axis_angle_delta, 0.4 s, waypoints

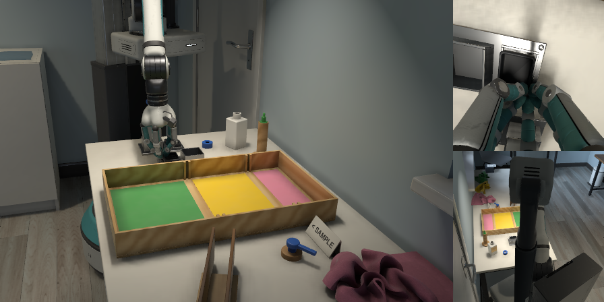R 540 -272 34, 5 1 -100, -91 -41 -5, 5, tips 0 -14 146, 10 -3 148, 5 7 148, -6 7 148, -10 -3 148. Base. Camera 1546 -939 543, -68 63 -39, 67 74 3

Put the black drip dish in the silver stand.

position: 0.0 0.0 -0.9; rotation: -0.33 -0.93 -0.14 0.1; gripper: 0.0; thumb: 0.0 0.7 -0.4; index: -1.4 0.4 -0.9; middle: -0.8 -1.1 -0.8; ring: 0.9 -1.1 -0.8; little: 1.3 0.4 -0.8
